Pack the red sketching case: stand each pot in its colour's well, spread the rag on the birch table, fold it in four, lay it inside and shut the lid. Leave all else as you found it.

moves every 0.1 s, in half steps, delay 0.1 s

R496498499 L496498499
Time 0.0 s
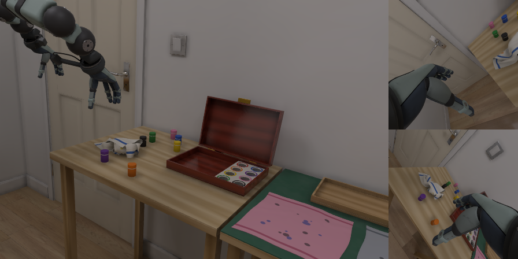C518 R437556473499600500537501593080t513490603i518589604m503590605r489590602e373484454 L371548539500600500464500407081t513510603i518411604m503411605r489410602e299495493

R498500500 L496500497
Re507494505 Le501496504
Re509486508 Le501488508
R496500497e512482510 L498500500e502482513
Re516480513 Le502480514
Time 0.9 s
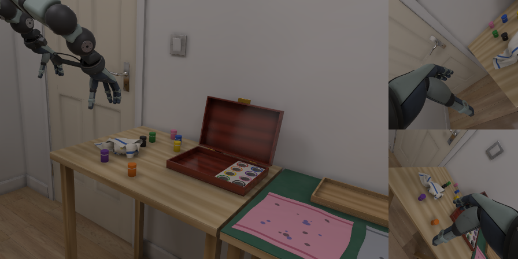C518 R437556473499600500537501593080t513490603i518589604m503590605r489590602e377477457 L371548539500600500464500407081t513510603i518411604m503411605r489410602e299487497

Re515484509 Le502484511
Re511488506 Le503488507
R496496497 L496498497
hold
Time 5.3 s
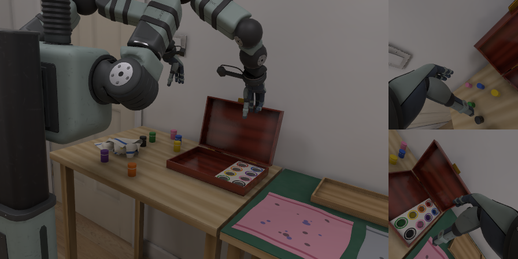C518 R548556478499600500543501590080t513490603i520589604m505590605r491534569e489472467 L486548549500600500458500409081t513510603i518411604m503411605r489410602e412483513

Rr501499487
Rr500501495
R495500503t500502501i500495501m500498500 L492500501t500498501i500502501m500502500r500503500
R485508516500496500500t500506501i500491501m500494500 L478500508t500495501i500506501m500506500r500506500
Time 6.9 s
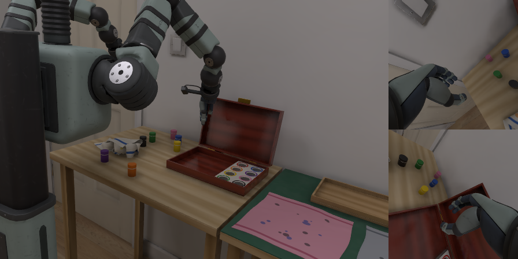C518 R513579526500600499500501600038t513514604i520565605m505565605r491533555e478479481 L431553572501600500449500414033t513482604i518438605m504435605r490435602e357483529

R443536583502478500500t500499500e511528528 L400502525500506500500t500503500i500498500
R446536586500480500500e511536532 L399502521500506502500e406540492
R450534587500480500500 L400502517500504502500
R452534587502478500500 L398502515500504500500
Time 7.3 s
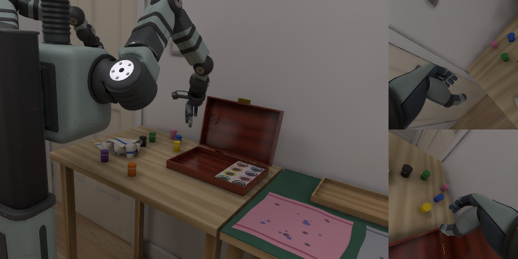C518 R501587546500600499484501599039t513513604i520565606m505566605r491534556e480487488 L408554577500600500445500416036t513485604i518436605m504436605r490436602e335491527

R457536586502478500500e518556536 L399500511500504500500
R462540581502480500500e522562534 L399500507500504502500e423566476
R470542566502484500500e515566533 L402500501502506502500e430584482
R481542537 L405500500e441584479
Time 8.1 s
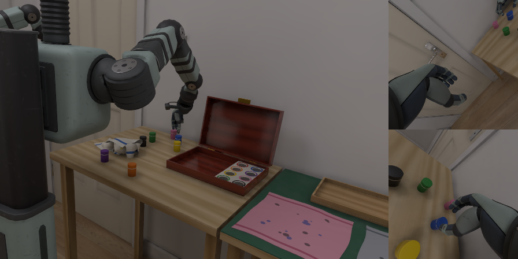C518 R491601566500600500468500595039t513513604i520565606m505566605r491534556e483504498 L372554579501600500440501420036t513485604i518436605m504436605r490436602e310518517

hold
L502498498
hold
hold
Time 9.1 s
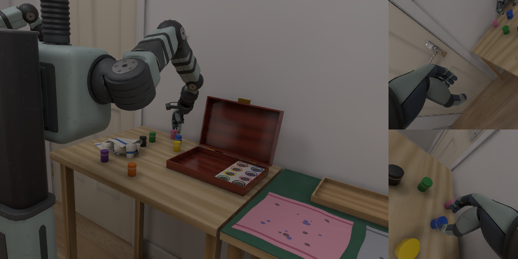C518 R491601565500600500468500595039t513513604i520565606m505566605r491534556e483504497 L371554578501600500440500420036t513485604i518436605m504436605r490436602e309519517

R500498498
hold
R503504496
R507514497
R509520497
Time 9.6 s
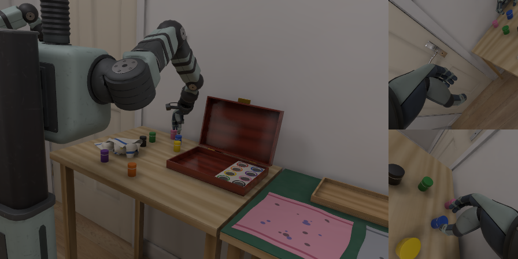C518 R492602565500600500468500595039t513513604i520565606m505566605r491534556e483504498 L371554578501600500440500420036t513485604i518436605m504436605r490436602e310519517

R508518499
R506512499
hold
hold
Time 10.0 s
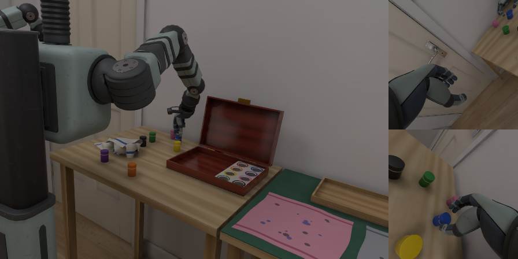C518 R493606565500600500468500595039t513513604i520565606m505566605r491534556e485508499 L371554579500600500440500420036t513485604i518436605m504436605r490436602e310519517

R501504496t500501500i500499500m500499500
R501508496t500504500i500495500m500496500 L501498496
Rt500505500m500495500
Rt500505500i500494500m500495500
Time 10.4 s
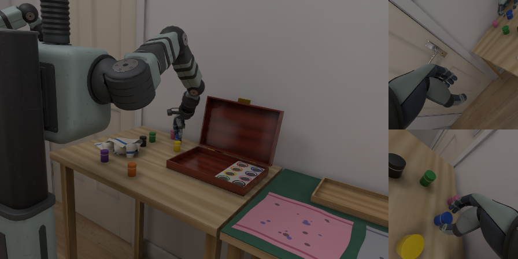C518 R493607565500600500468500595035t513515604i520563606m505563605r491534556e485508499 L371554578500600500440500420036t513485604i518436605m504436605r490436602e309519517

Rt500504500i500494500m500495500
Rt500504500i500494500m500495500
Rt500504500i500494500m500495500
Rt500504500i500494500m500495500
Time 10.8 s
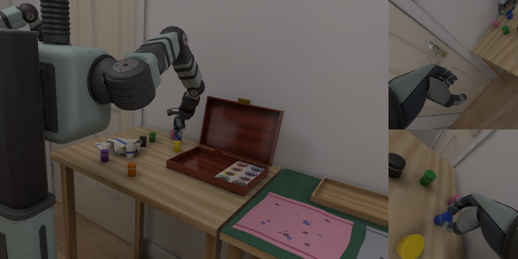C518 R493607565500600500468500595024t513520605i520556606m505557605r491534556e485509499 L371554578500600500440500420036t513485604i518436605m504436605r490436602e309519517

Rt500502499i500498499m500499499
Rt500508498i500497498m500497498r500500499
R500498498t501514497i499495498m500495498r500500497
R500482498i499494498
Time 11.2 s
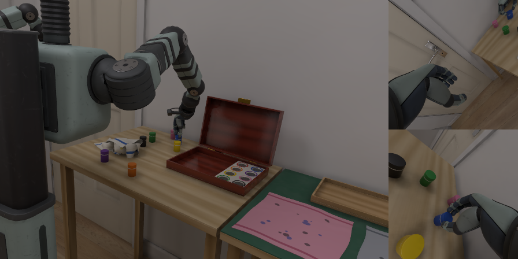C518 R493607565500600500468500595021t513521604i520554605m505556605r491534555e485508499 L371554578501600500440500420036t513485604i518436605m504436605r490436602e309519517

R501462496t501506499i499497500m500498500
R501442484t500504499i500497500m500496499r500500498
R504428468t500502500i500498500m500497500r500500498
R506442442500502500500t499495502i501502501m500500501r500500503
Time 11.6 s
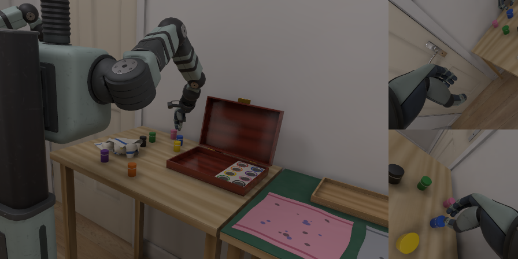C518 R493597563500600500468500595008t514530603i519549605m505552604r491534552e484502497 L371554579500600500440500420036t513485604i518436605m504436605r490436602e309519517

R504474452t499498502i501499501m500498501
R501494480500500500500t499501501i501498501m500496501
Rt500504500i500495500
Rt500506500i500494500m500495500
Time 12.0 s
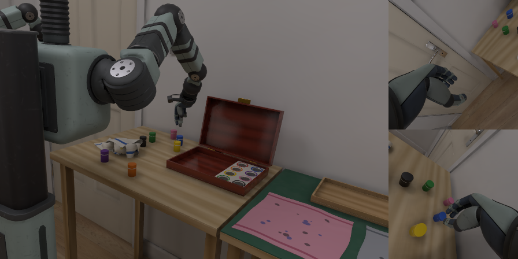C518 R494592556500600500468500595005t513530604i520547606m505548606r491534555e482494492 L371554578500600500440500420036t513485604i518436605m504436605r490436602e310519517

Ri500494500m500494500
R501498496t500504500
R500500500t500498500i499504500m500503500
R502506513t500493500i500509500m500509500
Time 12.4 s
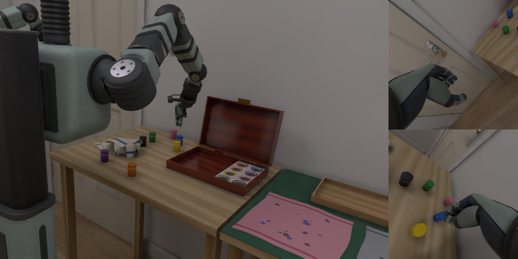C518 R494592557500600500468500595000t513533605i520543606m505543606r491534555e482494492 L371554578501600500440500420036t513485604i518436605m504436605r490436602e309519517

R504514525t500490500i500511500m500512500
R504528533t500489500i500513500m500512500
R502536533500502500500t500488500i500513500m500512500
R503534519t500488500i500512500m500511500
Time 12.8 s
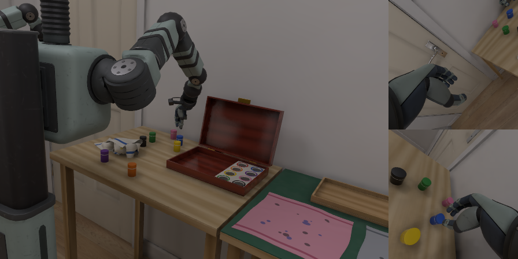C518 R494598564500600499469501595024t513521605i520558606m505558606r491534555e484501496 L371554579500600500440500420036t513485604i518436605m504436605r490436602e309519517

R501524504
R500512498502500500500
L501498496
hold
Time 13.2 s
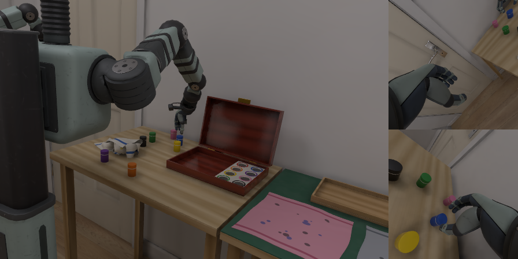C518 R494602565500600500469500595039t513513605i520565606m506565606r491534555e485504497 L371554578501600500440500420036t513485604i518436605m504436605r490436602e309519517

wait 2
R502512498t500504500i500497500m500497500
R502526498t500507500i500494500m500494500
R502526498i500494500
R502518498t500505500i500494500m500494500
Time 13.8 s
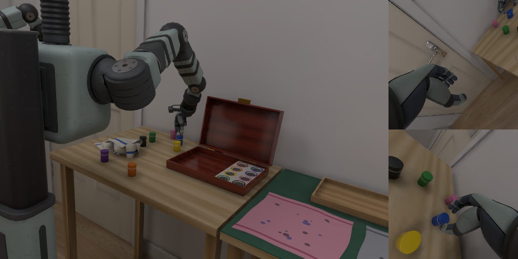C518 R495605565500600500469500595031t513517605i520561606m506562606r491534555e486508498 L371554578500600500440500420036t513485604i518436605m504436605r490436602e309519517

R500508498t500505500i500493500m500494500
Rt500504500i500493500m500494500
Rt500501500i500497500m500499500
Rt500507498i499497498m500497498r500500499
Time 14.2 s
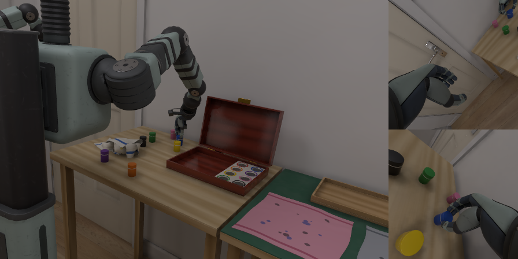C518 R495607565500600500469500595023t513520605i520556606m506557606r491534555e486508499 L371554578500600500440500420036t513485604i518436605m504436605r490436602e309519517

Rt501513497i499495498m500495498r500500497
Rt502516495i499493497m499493497
R500500498t502515496i499493498
Rt502515496i499492498m500492497r500500498
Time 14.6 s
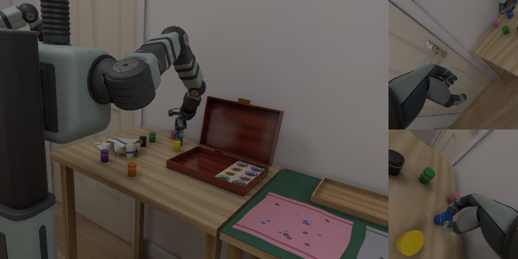C518 R495607565500600500469500595021t513522604i520555605m505556605r491534553e486509499 L371554578500600500440500420036t513485604i518436605m504436605r490436602e309519517

Rr500500498
Rr500500498
R501490496
R501474496i498492498r500500498
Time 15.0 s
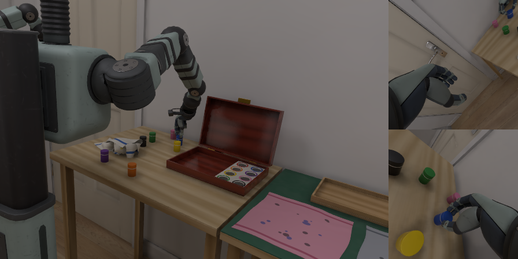C518 R495606565500600500469500595016t513524604i520553605m506554605r491534551e486508498 L371554578500600500440500420036t513485604i518436605m504436605r490436602e309519517

R502452490
R503430482
R504432456t500504499i500497499m499498500r500501498
R506454428t498490504i501504502m500504503r500500506
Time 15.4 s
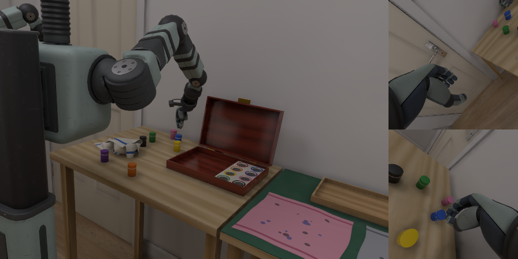C518 R495594560500600500469500595000t515536601i519547603m505548603r491534549e484497494 L371554579500600500440500420036t513485604i518436605m504436605r490436602e309519517

R508480444t498493504i501501502m500500503
R503496480t499497503i501500502m500499502
Rt500503501i500496500m500496500
R500500500t500505500i500495500m500495500r500500501
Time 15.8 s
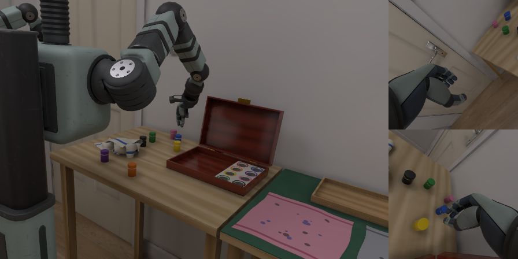C518 R496591553500600500469500595006t513530605i520548606m505549605r491534555e483492491 L371554578500600500440500420036t513485604i518436605m504436605r490436602e309519517

Rt500502500i500497500m500499500
R500498500500504500500t500495500i500506500m500505500
R499500506502510500500t500490500i500510500m500509500
R498504514502518500500t500488500i500513500m500512500
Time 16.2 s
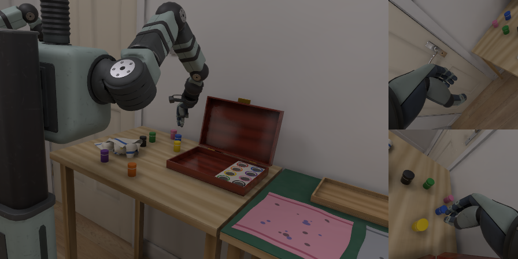C518 R495592555500600501473499596009t513529605i520550605m505551605r491534555e483492491 L371554578500600500440500420036t513485604i518436605m504436605r490436602e309519517

R494508521500526500500t500488500i500512500m500512500
R495508528500530500500t500488500i500512500m500512500
R495508530500532500500e491508507
R496510526500534500500m500504500e501508504
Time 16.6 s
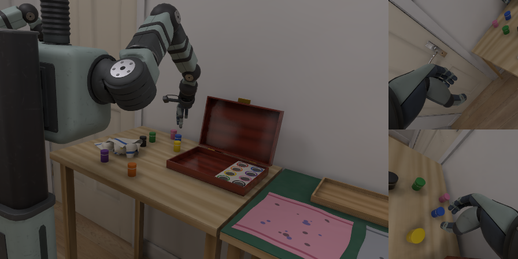C518 R494594561500600500494500600037t513515605i520564606m505565605r491534555e479494493 L370554579501600500440500420036t513485604i518436605m504436605r490436602e309519517

R496512522500534500500e499510506
R496518522502530500500e502520513
R494526521500524500500e507528516
R495530515500514500500e507532516
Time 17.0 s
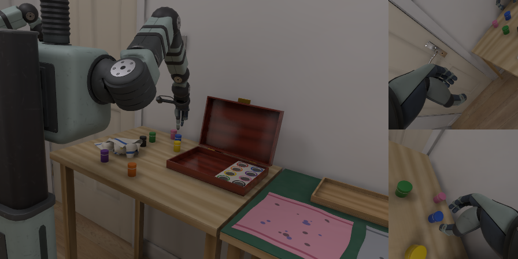C518 R493598566500600500517500599040t513513605i520566606m505566605r491534555e480497495 L371554578500600500440500420036t513485604i518436605m504436605r490436602e310519517

R499532508
R500522502
R500508498
hold
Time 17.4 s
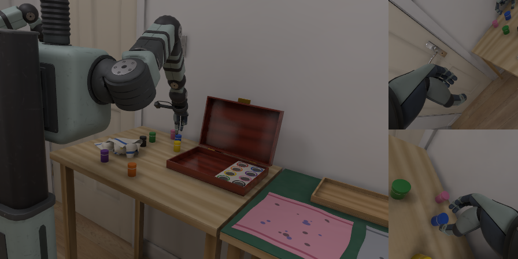C518 R493603568500600500519500598040t513513605i520566606m505566605r491534555e480501497 L371554579500600500440500420036t513485604i518436605m504436605r490436602e310519517

hold
hold
R502512498t500502500i500499500m500499500
R502524498t500506500i500495500m500496500
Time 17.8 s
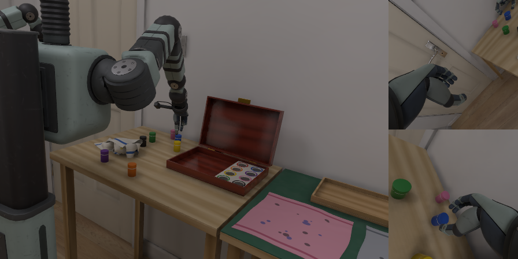C518 R493603568500600500519500598040t513513605i520566606m505566605r491534555e480501497 L371554578501600500440500420036t513485604i518436605m504436605r490436602e309519517

R501524496t500506500m500495500
R501518496t500505500i500494500m500495500
Rt500505500i500494500m500495500
R500502498t500504500i500494500m500495500
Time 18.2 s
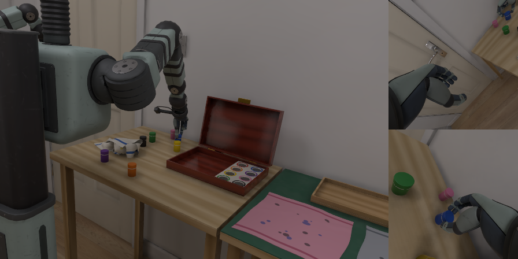C518 R493609567500600500519500598027t513520605i520559606m505560605r491534555e481505498 L371554578500600500440500420036t513485604i518436605m504436605r490436602e310519517

Rt500505500i500494500m500495500
Rt500501500i500498500m500499500
Rt500507498i499497499m500498499r500500499
Rt501513496i499495498m500495498r500500497
Rt501516495i499493497m500494497
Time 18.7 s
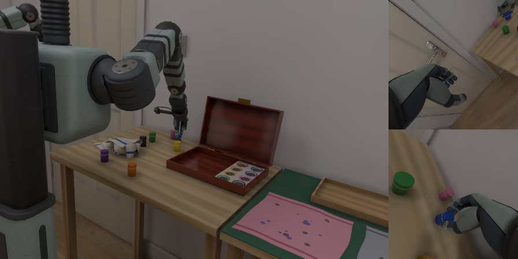C518 R493609567500600500519500598023t513521605i520556606m505557605r491534554e481505498 L371554578501600500440500420036t513485604i518436605m504436605r490436602e310519517

hold
R500494498i499491498m500493497r500500498
R500478498r500500498
R501460494r500500498
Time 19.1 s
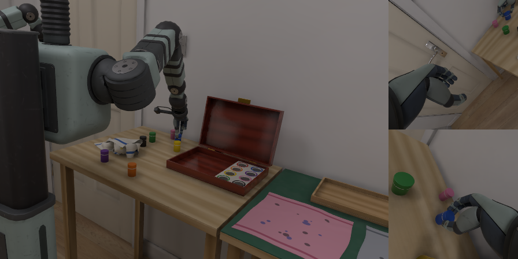C518 R493608568500600500519500598022t513522604i521556605m505557605r491534552e481505498 L371554579500600500440500420036t513485604i518436605m504436605r490436602e310519517

R505436483
R507422469r500500498
R515436440500494500500
R524462411500486500500
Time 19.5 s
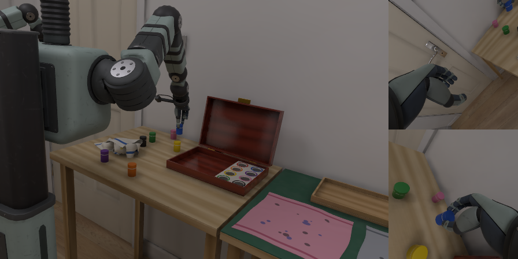C518 R494594563500600500518500598022t513522604i521556605m506557605r491534550e480495493 L371554578501600500440500420036t513485604i518436605m504436605r490436602e309519517

R530484400500484500500t502514496m499493498r500501498
R534496398498486500500
R542500402498486500500
R551498407500486500500
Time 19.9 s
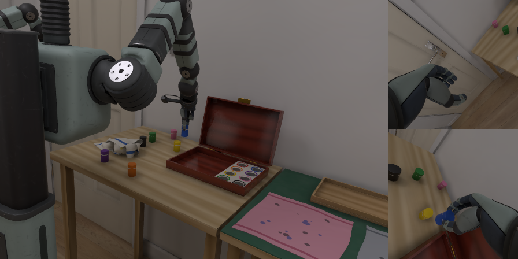C518 R500591541500600500507500600022t513522604i521556605m505557605r491535548e487484483 L371554578500600500440500420036t513485604i518436605m504436605r490436602e310519517

R563498416500486500500r500501499
R576500426498486500500
R588500438498486500500
R594498449500486500500
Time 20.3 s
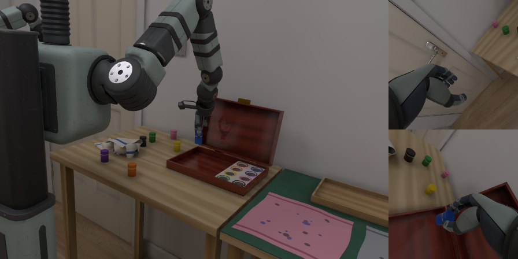C518 R518591523500600500495500600022t513522604i521556605m505557605r491536547e504482469 L371554578501600500440500420036t513485604i518436605m504436605r490436602e310519517

R597498454500486502500
R599500456500486500500
R599500456500486500500
R597498456500488500500
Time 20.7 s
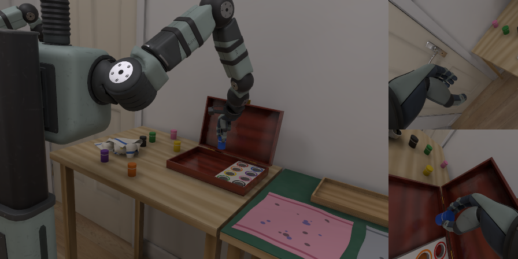C518 R539591513500600500484500599022t513522604i521556605m505557605r491536547e517488460 L371554578500600500440500420036t513485604i518436605m504436605r490436602e310519517

R597498458500488500500
R594500460500488500500
R586514462500488500500
R573530468500490500500
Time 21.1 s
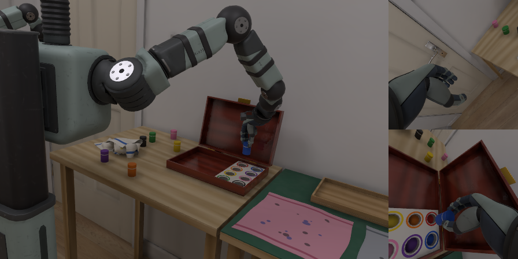C518 R560592504500600500475500597022t513522604i521556605m505557605r491536547e528498453 L371554578500600500440500420036t513485604i518436605m504436605r490436602e310519517

R544536481
R516534491
R500518498
R498504500500500498500
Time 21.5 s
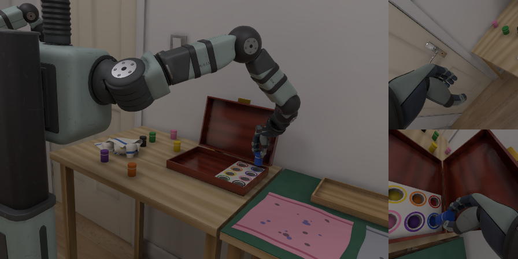C518 R566599501500600500473500596022t513522604i521556605m505557605r491536547e532506452 L371554578500600500440500420036t513485604i518436605m504436605r490436602e310519517

hold
hold
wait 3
R496498501
hold
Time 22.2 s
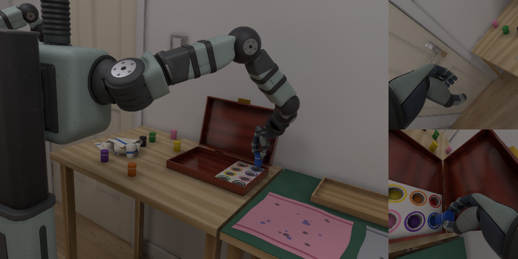C518 R566599501500600500472500596022t513522604i521556605m505557605r491536547e532506452 L371554578500600500440500420036t513485604i518436605m504436605r490436602e310519517

hold
hold
R497502495
R495504493
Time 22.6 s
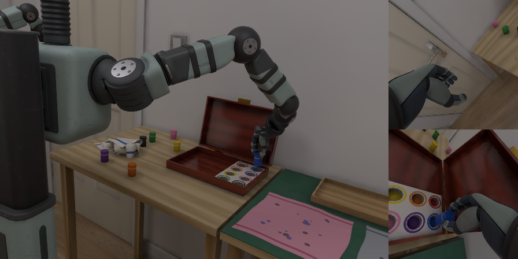C518 R566600502500600500472500596022t513522604i521556605m505557605r491536547e532506452 L371554578500600500440500420036t513485604i518436605m504436605r490436602e310519517

R495512493
R497520495
R498524498
R498522498
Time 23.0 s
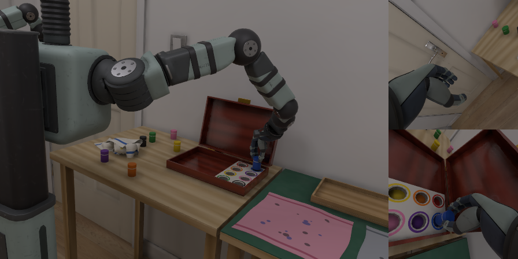C518 R565603501500600500473500596022t513522604i521556605m505557605r491536547e533507452 L371554578500600500440500420036t513485604i518436605m504436605r490436602e310519517

R498520500
R500516500
R500508500
R498504500
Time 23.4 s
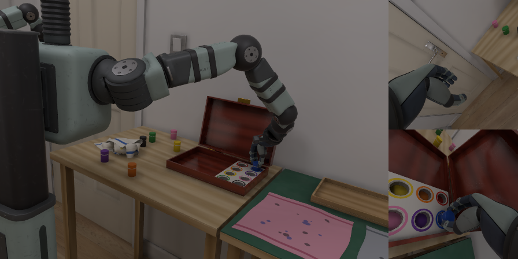C518 R566607501500600500472500596022t513521604i520555605m505556605r491536547e534511453 L371554578500600500440500420036t513485604i518436605m504436605r490436602e310519517

hold
Rt501515497i498492498m501495499
hold
hold
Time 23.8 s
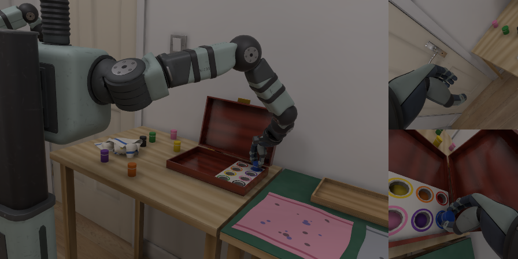C518 R565607501501600500472500596022t513521604i520555605m505556605r491536547e534511453 L371554578500600500440500420036t513485604i518436605m504436605r490436602e310519517

Rt501512497i499495498m500497499
R498502500t500504499i500498499m500499499
R498500500t500500499i500501500m500501500
Rt500499500
R498498498i500501500m500501500
R498494498i500502500m500502500
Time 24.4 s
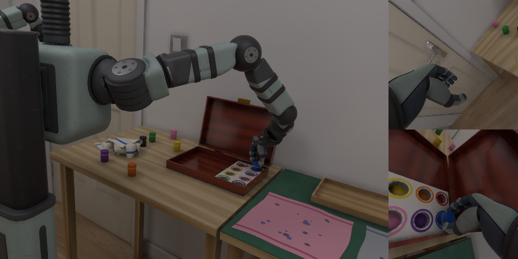C518 R565607501500600500472500596025t512518605i520556605m506557605r491536547e534511453 L371554578500600500440500420036t513485604i518436605m504436605r490436602e310519517

R498478498t500498500i500503500m500504500
R494460499t500494500i500508500m500507500r500499503
R473446505500502500500i500508500m500507500r500498505
R447446511500504500500t500497500r500498505
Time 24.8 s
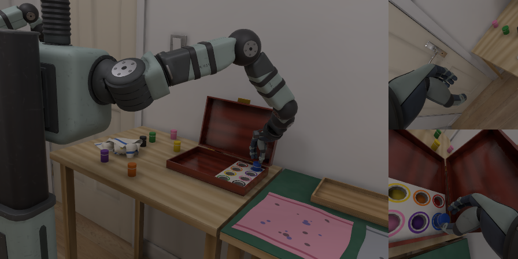C518 R564602501500600500473500596034t512515605i520561605m506562605r491535548e533507453 L371554578500600500440500420036t513485604i518436605m504436605r490436602e310519517

R422466519500506500500i500503500r500499505
R404488526500510500500r500500504
R396498528500510500500
R396500526500510500500r500500502
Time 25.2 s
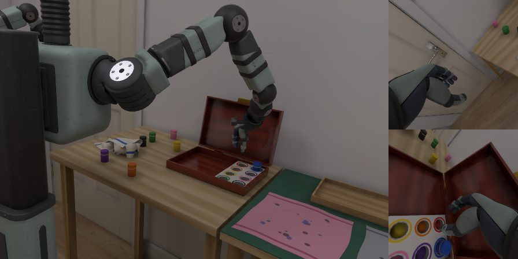C518 R543595508500600500479500598040t512513605i520565605m506565605r491534554e521491459 L371554578500600500440500420036t513485604i518436605m504436605r490436602e310519517

R398500527500510500500
R397500531500510500500
R400500539500510500500
R406500551500510502500
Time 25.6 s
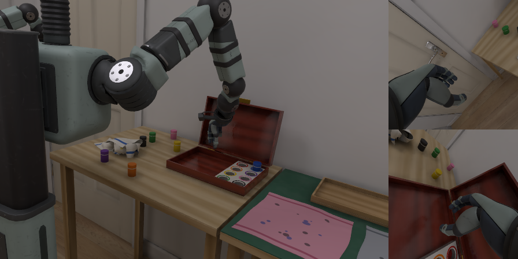C518 R523595514500600500487500599040t512513605i520565605m506565605r492534555e513486465 L371554578500600500440500420036t513485604i518436605m504436605r490436602e310519517

R418500565500510502500
R430498577502510500500
R444498588502510500500
R455498594500510500500
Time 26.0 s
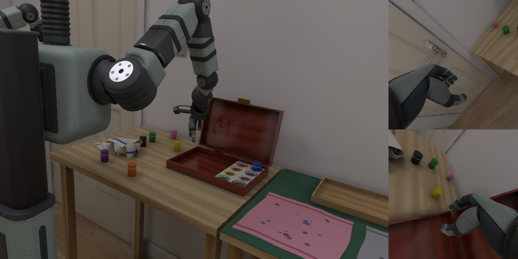C518 R505595533500600500495500600040t512513605i520565605m506565605r492534555e497485479 L371554578500600500440500420036t513485604i518436605m504436605r490436602e310519517

R461498597500512500500
R464498599502512500500
R466498600502510500500
R466498600502510500500
